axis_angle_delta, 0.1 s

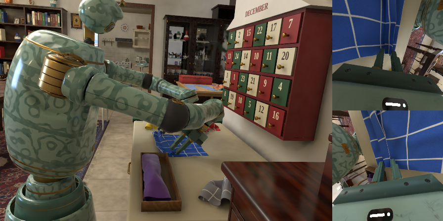R 497 -41 774, -61 9 -78, 79 9 -61, 20. L 463 197 778, -61 -9 -79, -79 8 61, 20. Base. Camera 342 -908 1118, 12 97 -21, 99 -11 6

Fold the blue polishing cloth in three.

right position: 1.3 0.1 0.6; rotation: -0.28 -0.95 -0.12 7.3
left position: 1.3 0.0 0.6; rotation: 0.33 -0.93 0.15 6.6
base: 0.0 0.0 0.0
